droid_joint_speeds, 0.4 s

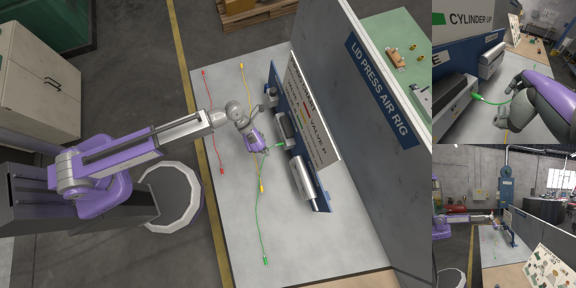R joints 7 89 175 -41 -74 109, 770 -209 123, 39 -9 -92, -21 -98 0, 10, tips 17 27 104, 18 69 105, 6 35 84, -8 30 75, -18 31 68. Torso joints 691. Base. Camera 585 -407 980, 0 34 -94, 88 -44 -16

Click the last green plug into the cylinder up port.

[0.00, 0.00, -0.004, 0.00, 0.00, 0.00, 0.89, 0.000, 0.000, 0.000, 0.000, 0.000, 0.000, 0.000, 0.000, 0.004, -0.001, 0.001, 0.003, 0.000, 0.000, 0.000, 0.000, 0.000, 0.000, 0.000]
